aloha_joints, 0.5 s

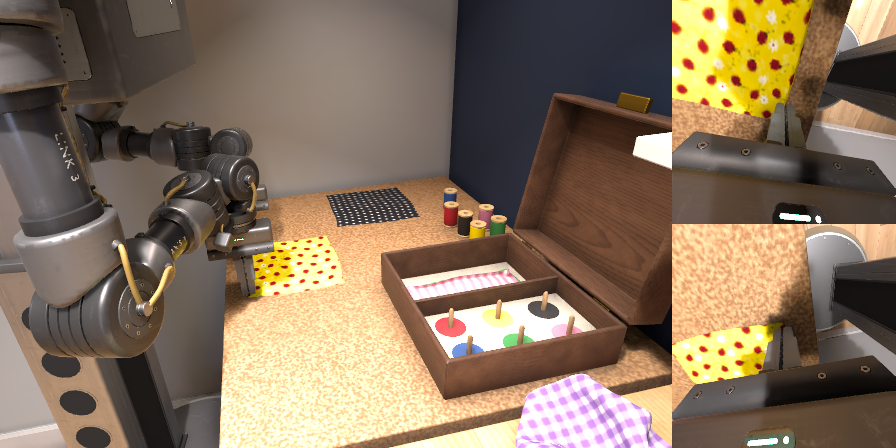R joints 3 11 -76 112 20 -105 138, 195 -17 13, 0 -3 -100, -99 -14 0, 2. L joints -37 0 -18 128 11 -88 -80, 174 145 15, 3 -19 -98, -99 -14 0, 2. Torso joints 835. Camera 346 -706 461, 2 90 -44, 100 -5 -6
[-0.642, -0.005, -0.308, 2.232, 0.200, -1.541, -1.394, 0.02, 0.056, 0.184, -1.320, 1.952, 0.349, -1.834, 2.411, 0.02, 0.835]

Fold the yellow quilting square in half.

[-0.585, 0.083, -0.372, 2.332, 0.125, -1.628, -1.214, 0.04, 0.132, 0.180, -1.351, 2.038, 0.325, -1.928, 2.472, 0.04, 0.835]
